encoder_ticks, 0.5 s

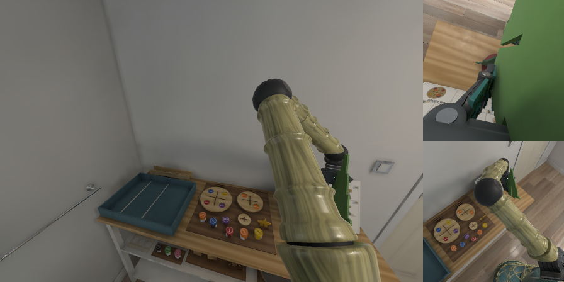R joints 128 20 -71 103 34 -67 -52, 307 -775 299, -28 25 -92, 68 73 -1, 6. Torso joints 804. Camera 132 -45 827, 81 -43 -40, -47 -88 0
3499,2279,1240,3218,2439,1289,1454,6,804

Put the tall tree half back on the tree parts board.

3580,2357,1219,3241,2533,1456,1343,0,805
